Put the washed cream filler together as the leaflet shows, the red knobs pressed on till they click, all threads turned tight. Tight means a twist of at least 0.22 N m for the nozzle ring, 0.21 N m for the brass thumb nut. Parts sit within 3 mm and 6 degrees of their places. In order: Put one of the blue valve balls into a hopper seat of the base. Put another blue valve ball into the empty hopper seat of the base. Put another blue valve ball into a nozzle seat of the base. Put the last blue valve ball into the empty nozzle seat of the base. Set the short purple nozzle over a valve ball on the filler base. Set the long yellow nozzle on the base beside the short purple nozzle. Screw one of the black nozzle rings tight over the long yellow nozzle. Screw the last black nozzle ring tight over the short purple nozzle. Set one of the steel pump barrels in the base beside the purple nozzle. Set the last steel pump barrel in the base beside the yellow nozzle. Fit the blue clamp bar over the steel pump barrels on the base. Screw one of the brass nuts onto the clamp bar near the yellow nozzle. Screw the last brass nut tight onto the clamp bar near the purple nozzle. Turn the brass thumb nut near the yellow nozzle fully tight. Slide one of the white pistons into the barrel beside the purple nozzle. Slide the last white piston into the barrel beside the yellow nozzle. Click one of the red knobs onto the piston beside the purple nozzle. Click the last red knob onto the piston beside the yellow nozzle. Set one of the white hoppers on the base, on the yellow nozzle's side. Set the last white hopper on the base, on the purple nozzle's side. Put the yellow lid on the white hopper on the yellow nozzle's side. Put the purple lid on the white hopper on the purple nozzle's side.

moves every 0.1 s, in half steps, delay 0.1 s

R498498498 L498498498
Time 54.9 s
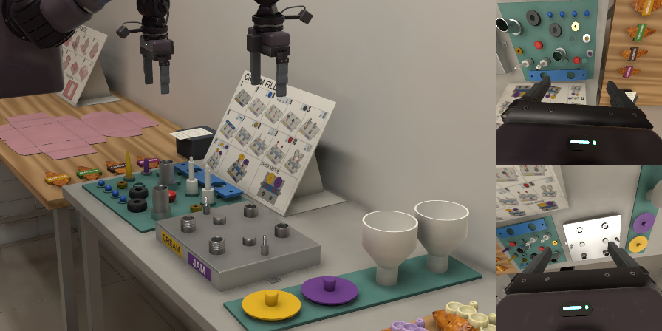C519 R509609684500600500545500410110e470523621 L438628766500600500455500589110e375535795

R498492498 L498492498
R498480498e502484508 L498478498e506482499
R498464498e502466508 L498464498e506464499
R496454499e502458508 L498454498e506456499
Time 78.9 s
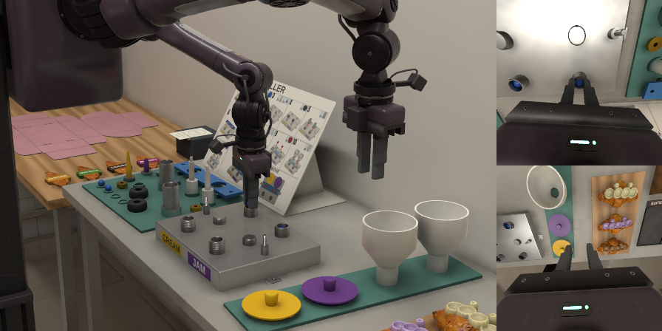C519 R552621581500600500551500414028e511527524 L500675679500600500461500592017e440572707

hold
L498498500500500500500
hold
L496496501
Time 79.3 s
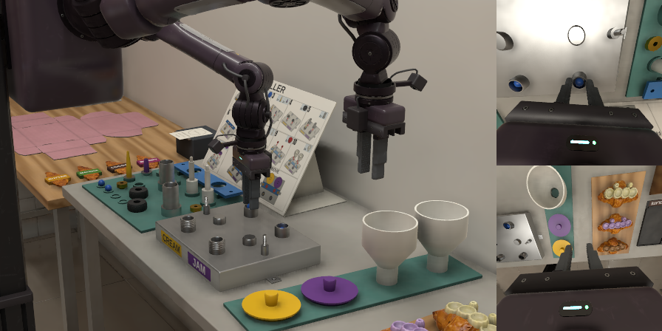C519 R552621581500600500551500414028e511527524 L500675679500600500461500592028e440572707

L491482504
L484468510500502500506
L463462526500504500500
L438466544500508500500
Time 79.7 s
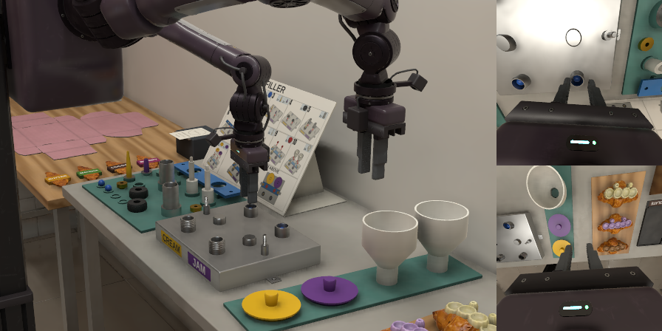C519 R552622581500600500551500414028e511527524 L499671680500600500462500593034e438570709

L422478555500514500500e434476555
L413490561500518500500e427476552
L411494564498520500500e420476547
L411494564498524500500
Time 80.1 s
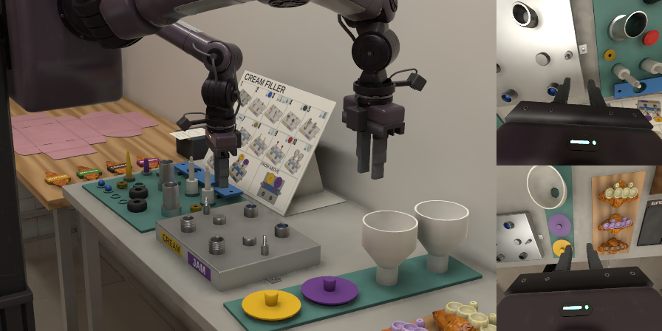C519 R552621581500600500551500414028e511528524 L480666693500600500473500596034e423565722

L413494561500526500500
L411494562500528500500
L413492563500528500500
L411494564500528500500
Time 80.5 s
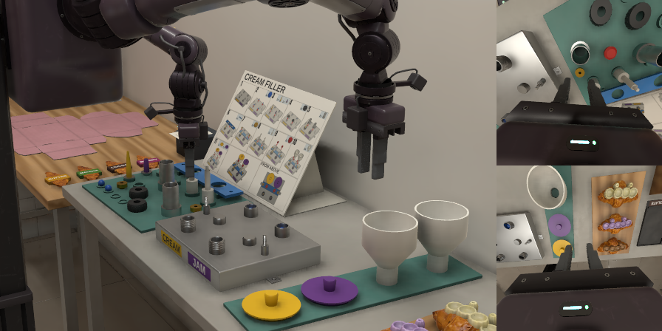C519 R552621581500600500551500414028e511528524 L461665707500600500494500600034e403560730

L411494564500530500500
L411492562500532502500e422472500
L413494561500530500500
L415494561500528500500
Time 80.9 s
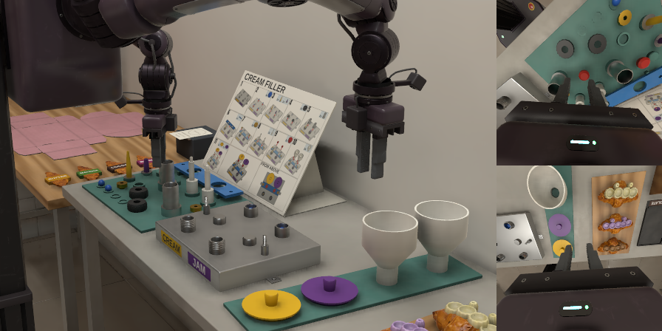C519 R552621582500600500551500414028e511527524 L442664721500600500517500599034e382554731

L411494562500528500500
L411494562502528500500
L413500561502524500500
L415506561500522502500
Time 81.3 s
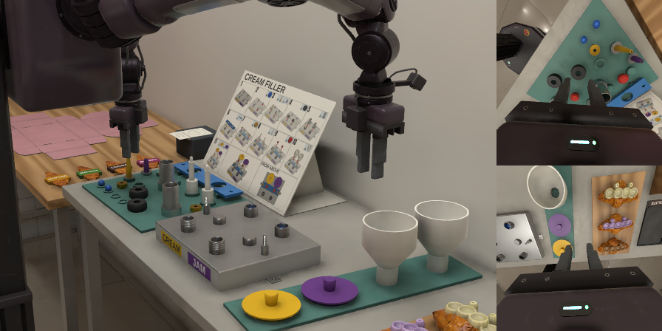C519 R552621582500600500551500414028e511527524 L422663735500600500537500593034e363550727

L414518559500518502500
L422532555500514500500
L441548541500510500500
L465558526
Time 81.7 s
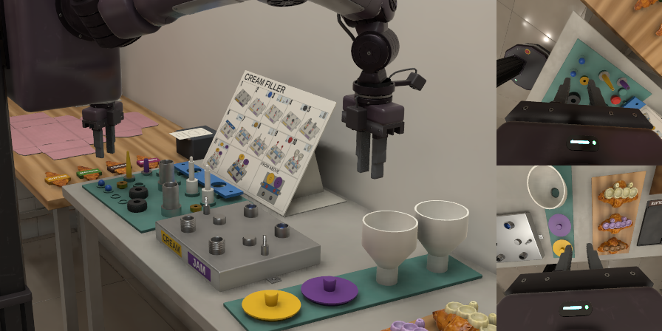C519 R552621582500600500551500414028e511527524 L404669748500600500548500588034e355549723

L482552510502502500500
L494536501
L499516496
L499502496
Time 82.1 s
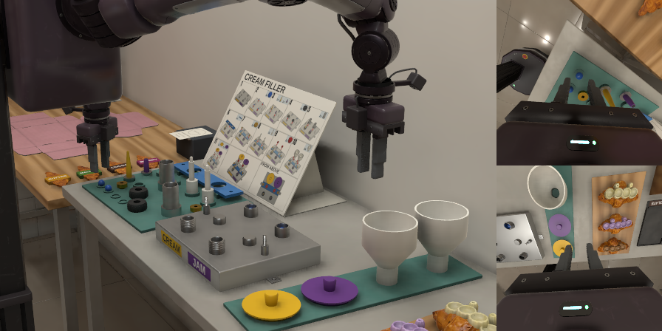C519 R552621582500600500551500414028e511527524 L401679751500600500550500587034e360551725

hold
hold
hold
hold
L502498498
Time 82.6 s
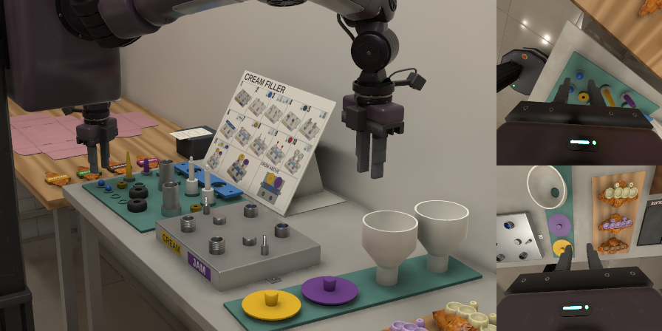C519 R552621582500600500551500414028e511527524 L401679751500600500550500587034e360551725

L504498497
hold
hold
hold
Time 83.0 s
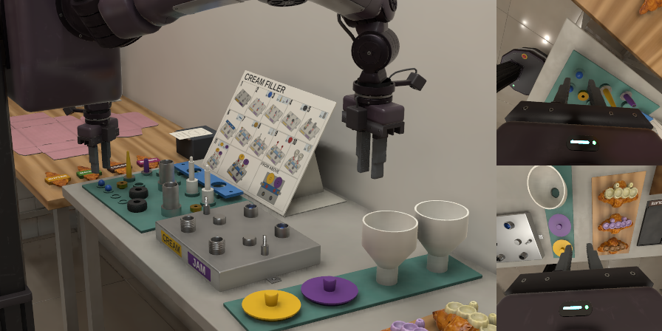C519 R552621582500600500551500414028e511527524 L402679751500600500550500587034e360552725

L498512498
L496526499
L496532499
L498534498
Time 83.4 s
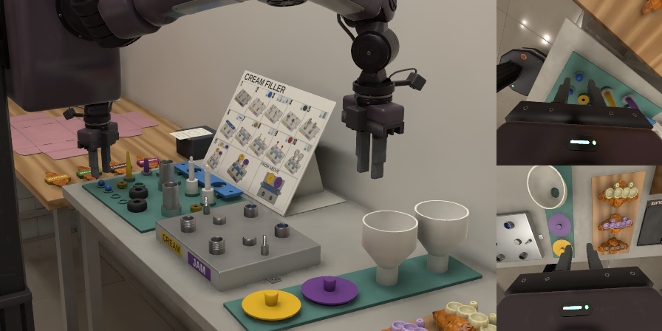C519 R552621582500600500551500414028e511527524 L401683751500600500550500587034e362553726

L500528498e531512510
L500520498
L500510500
hold
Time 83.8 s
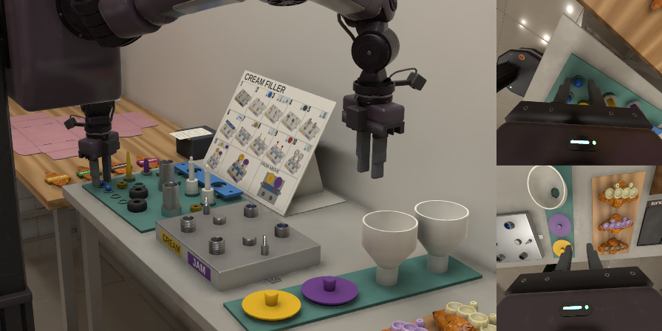C519 R552621582500600500551500414028e511527524 L401689751500600500550500587034e367555728

hold
L500496498500500500481
hold
L500498498
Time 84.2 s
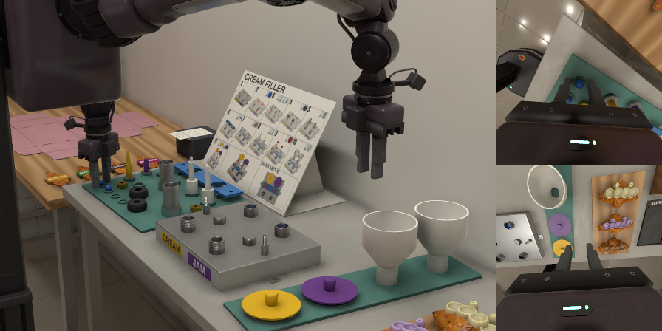C519 R552621582500600500551500414028e511527524 L401689751500600500550500587034e368556728

hold
hold
hold
L498496498
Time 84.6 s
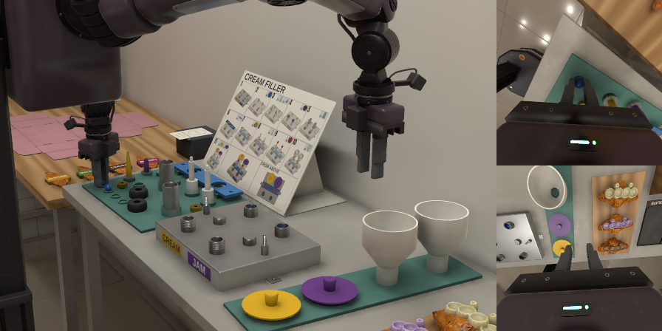C519 R552621582500600500551500414028e511527524 L401689751500600500550500587017e368556728

L498482498
L501462496
L506442489
L514430477
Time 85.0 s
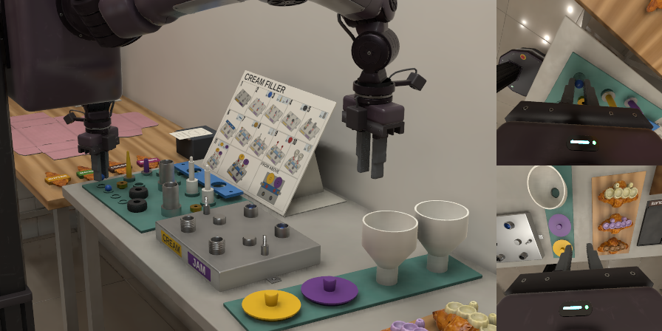C519 R552621582500600500551500414028e511527524 L401683750500600500550500587017e365554727

L527432455
L542440436
L550456424
L554472417
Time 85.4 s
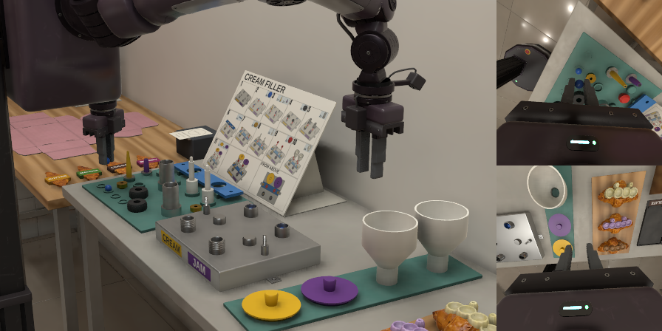C519 R551621582500600500551500414028e511527524 L409669740500600500550500587017e356549724

L555486413
L556492415
L556494415
L555494413e562516522
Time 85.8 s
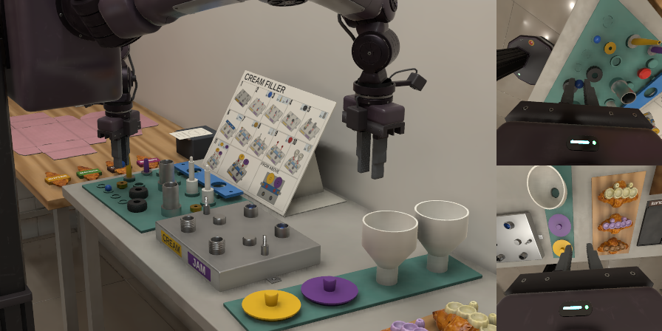C519 R552621582500600500551500414028e511527524 L420667723500600500550500587017e361551726

L555494413e574512523
L556494415
L556494415
L554494415
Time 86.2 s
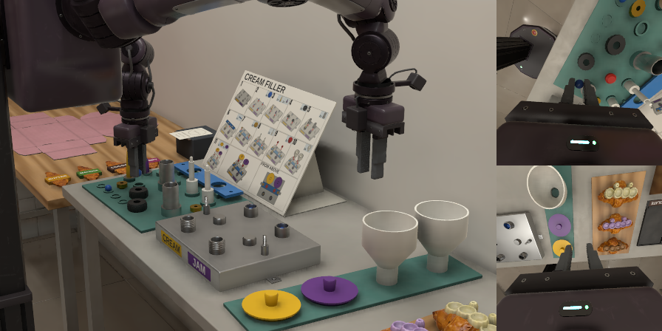C519 R552621582500600500551500414028e511528524 L434665702500600500550500587017e376554730

L556494415
L554494415
L554494415e607522484
L556496415e609520475
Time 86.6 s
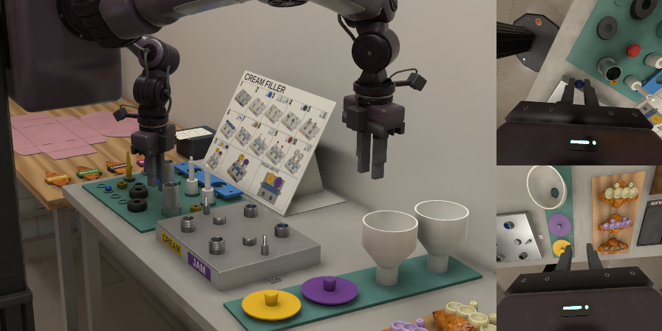C519 R552621582500600500551500414028e511527524 L445664685500600500550500587017e398560730

L556494415e605522466
L554494415e599524457
L554494415e594522450
L554494415e587520445
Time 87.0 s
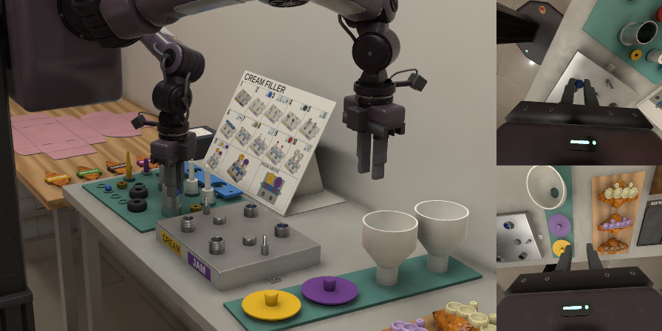C519 R552622581500600500551500414028e511527524 L458663666500600500550500587017e421565723

L554494415e585512437
L552496418e586496431
L554498417e579494426
L553504420e564504425
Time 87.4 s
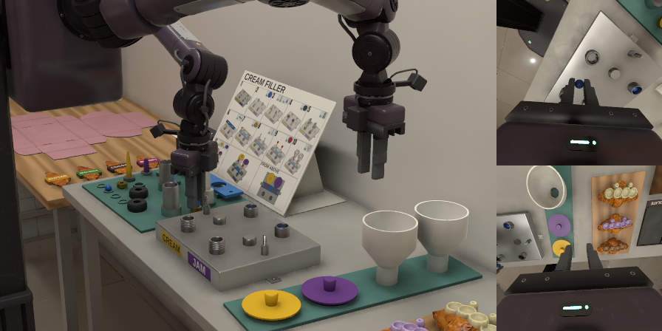C519 R552621581500600500551500414028e511527524 L473662645500600500550500587017e441567709

L545518431e547514431
L532528448
L516532470
L506528489
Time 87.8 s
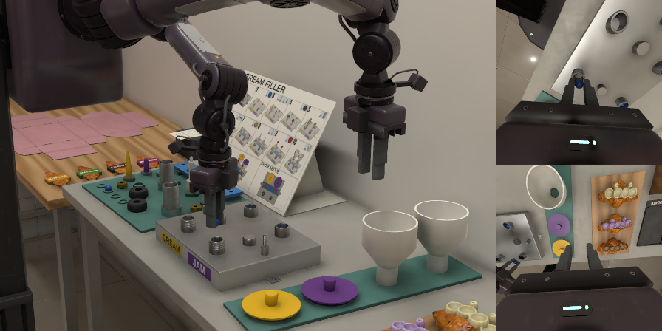C519 R552622581500600500551500414028e511527524 L482666632499600501550500587017e452570693

L500516498
hold
hold
hold
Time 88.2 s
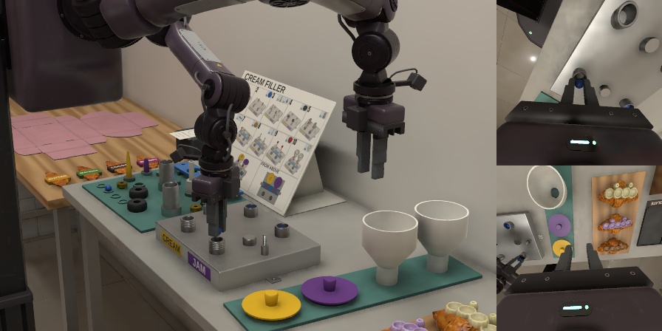C519 R552621581500600500551500414028e511527524 L483670630500600500550500587017e452572691

hold
hold
L495498503
hold
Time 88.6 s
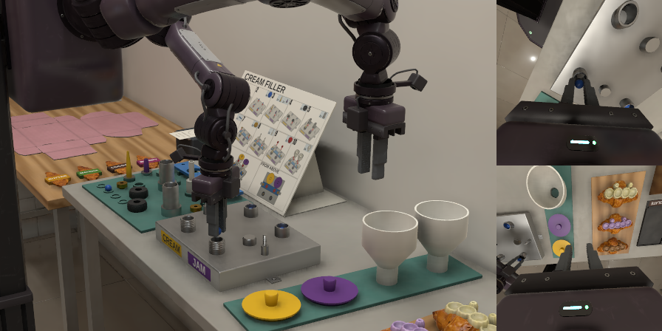C519 R552621581500600500551500414028e511527524 L483670630500600500550500587017e452572691

hold
hold
hold
L498506500
L498512502
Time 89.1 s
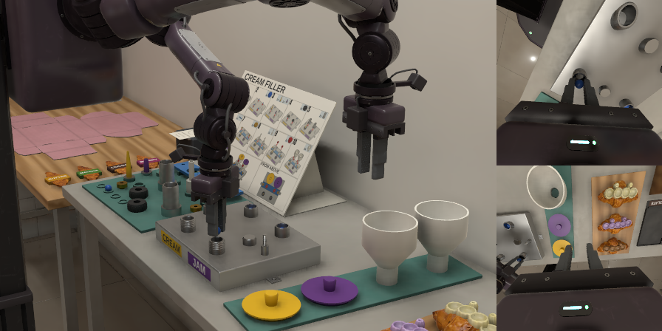C519 R552621581500600500551500414028e511527524 L482670630500600500550500587017e452572691

L496514503
L496512501
hold
L498500500
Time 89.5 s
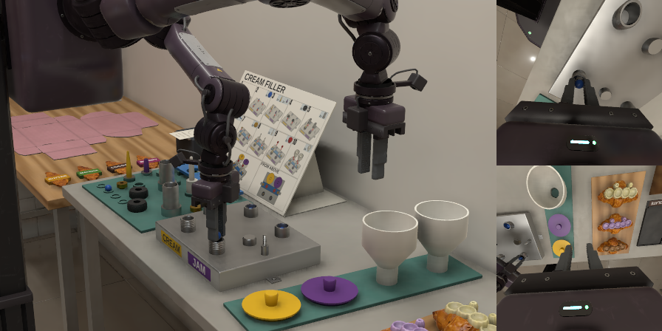C519 R552621581500600500551500414028e511527524 L482673631500600500550500587017e452574690

hold
hold
L496500501500500498511
hold
hold
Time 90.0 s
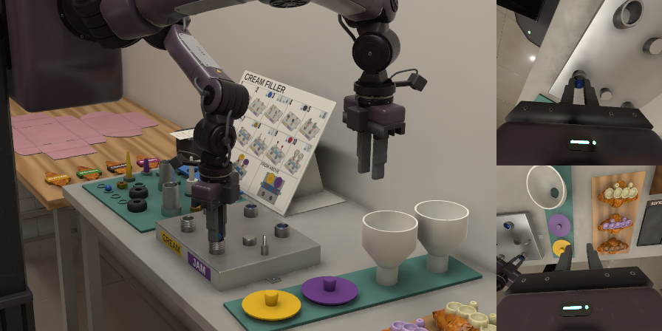C519 R552621581500600500551500414028e511527524 L482674631500600500550500587017e452574690

L498498500
hold
hold
L496496501
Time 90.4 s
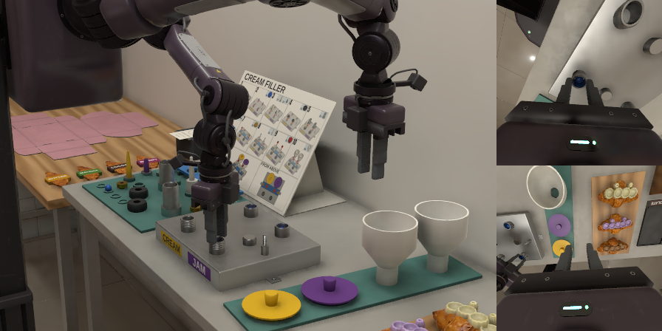C519 R552621581500600500551500414028e511527524 L483674631500600500550500587028e452574691

L493482506
L489468515500498500506
L475466536500496500500
L457472558500492500500e468478562
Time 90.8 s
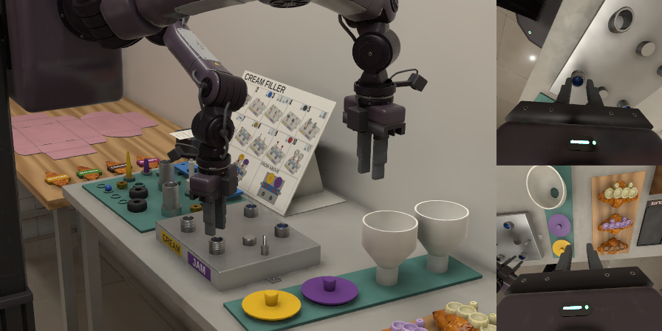C519 R552622581500600500551500414028e511527524 L481669633500600500549500587028e451572693

L447484577498488500500e454480571
L440496584500486500500
L438500586500482500500
L438502584500480500500
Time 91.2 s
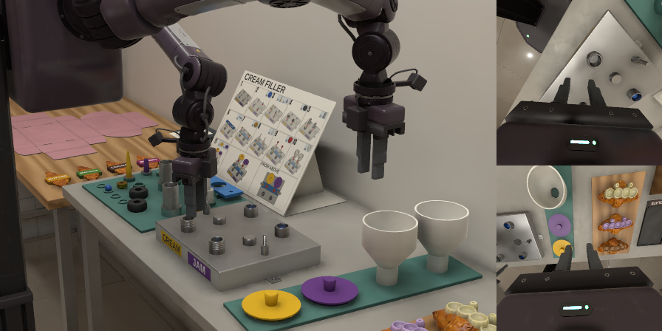C519 R552621582500600500551500414028e511528524 L469666650501600500540500592034e441568708

L440502584500478500500
L438502584500478502500e415478554
L438502586500476500500e410474547
L440500586500474500500
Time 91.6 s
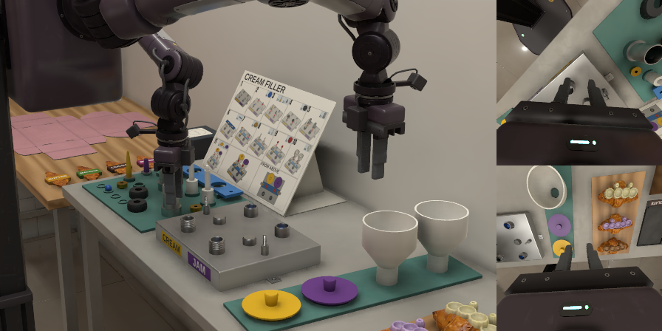C519 R552621581500600500551500414028e511527524 L456667669500600500524500597034e421565723

L438500586500474500500
L438502586500474500500
L438502586500474500500
L438502584500474500500e407470505
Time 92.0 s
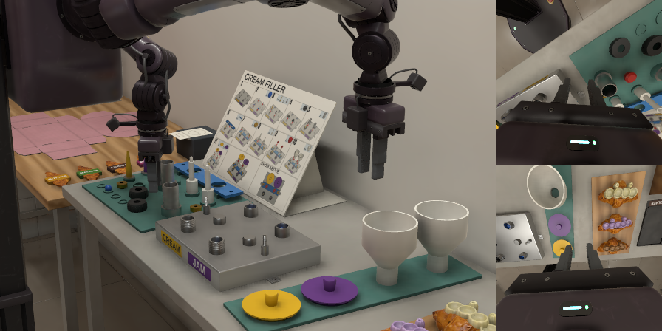C519 R552621581500600500551500414028e511528524 L443667688500600500503500600034e397560730

L438502584500474500500e410470498
L440500586500474500500
L440500586500476502500
L440502586502476500500
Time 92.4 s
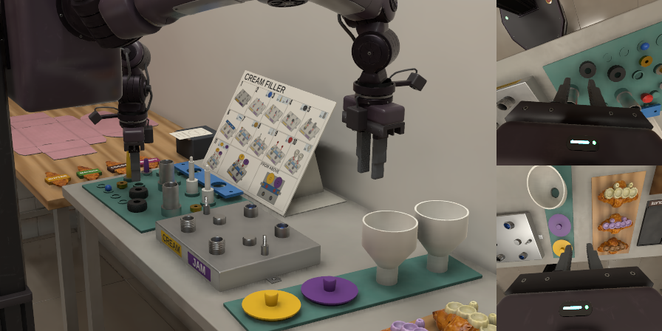C519 R552621581500600500551500414028e511527524 L430668708500600499483501599034e375554730

L440502584502478500500
L440502584500482500500
L440508584500484500500
L441518580500486500500
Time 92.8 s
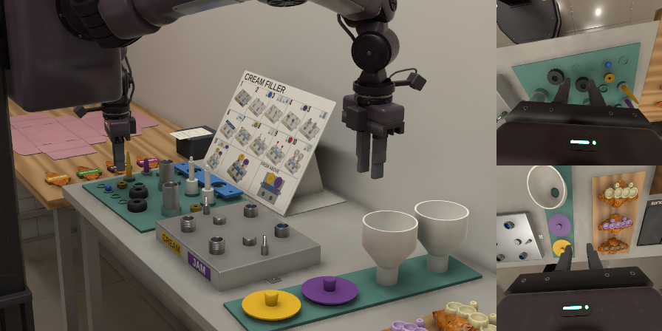C519 R552621582500600500551500414028e511527524 L417668727500600500468501595034e360550726

L453530567500490500500
L466538550502494502500
L481536528502496502500
L492530510500498500500
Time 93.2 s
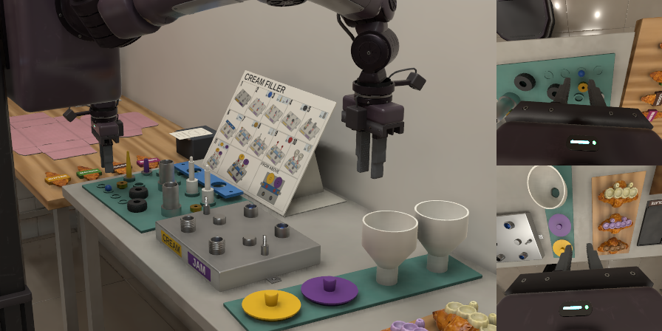C519 R552621582500600500551500414028e511527524 L407676741500600500462500592034e358550725

L496516499
hold
hold
hold
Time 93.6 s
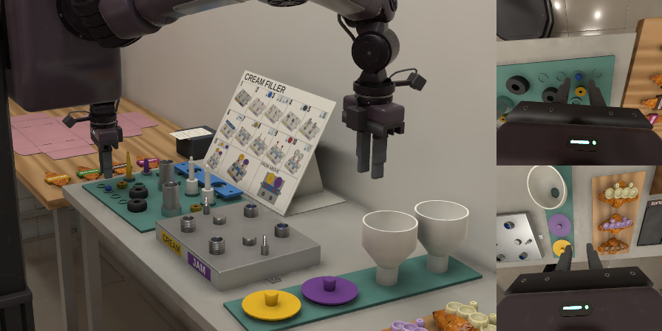C519 R552621582500600500551500414028e511527524 L407679741500600500461500592034e361552726

hold
hold
L502498498
L502498498
hold
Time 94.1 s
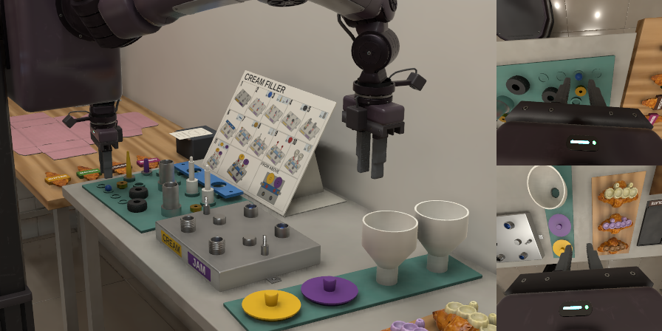C519 R552621582500600500551500414028e511527524 L407679741500600500461500592034e361552726

hold
L500512498
L500526498
L502534498
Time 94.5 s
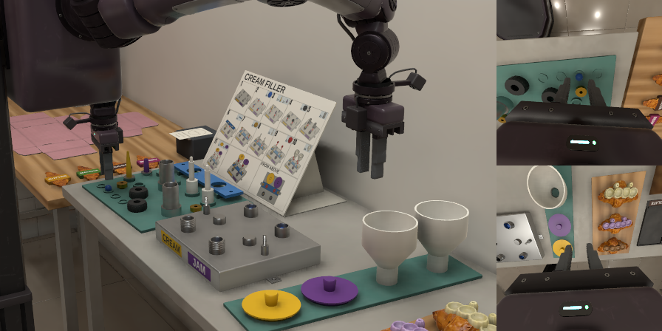C519 R552621582500600500551500414028e511527524 L407681741500600500461500592034e362552726

L500534498
L498528498
L500520498
L497510496
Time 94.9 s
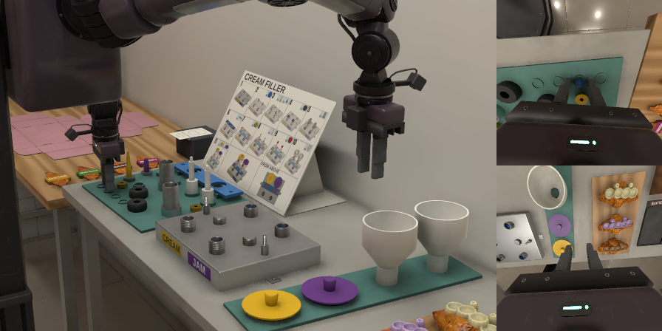C519 R552621582500600500551500414028e511527524 L407688741500600500461500592034e367556727

hold
hold
L500498500502500500481
hold
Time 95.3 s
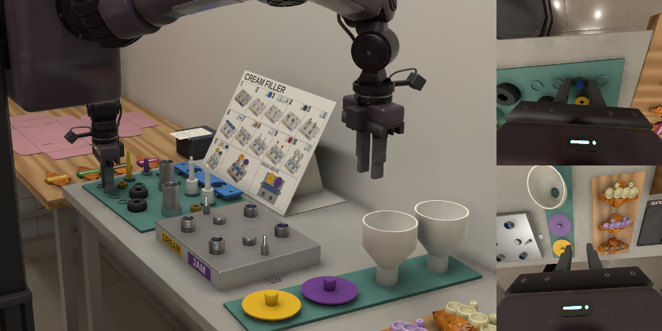C519 R552621582500600500551500414028e511527524 L407689741500600500461500592034e368556728

hold
hold
hold
hold
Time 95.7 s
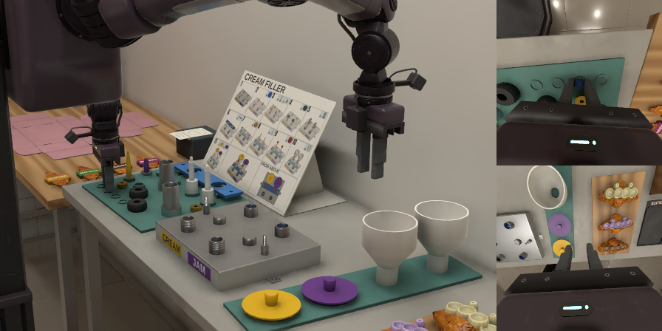C519 R552621582500600500551500414028e511527524 L407689741500600500461500592017e368556728

L498496498
L498482498
L501462496
L509444484500502500500
